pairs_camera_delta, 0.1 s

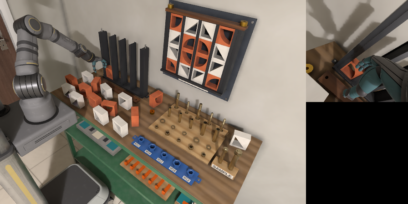R -359 -225 1358, 4 72 69, 65 -54 53, 63, tips 13 2 104, 18 77 105, 4 77 105. Base. Camera 1599, 4 -78 -63

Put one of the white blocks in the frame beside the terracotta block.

position x=-59 y=-4 z=-13 rotation rx=-1.5 ry=+2.3 rz=+0.3 thumb thumb_x=+0 thumb_y=+0 thumb_z=+0 index index_x=+0 index_y=+0 index_z=+0 middle middle_x=+0 middle_y=+0 middle_z=+0 | base forward=+0 left=+0 turn_left=+0.0
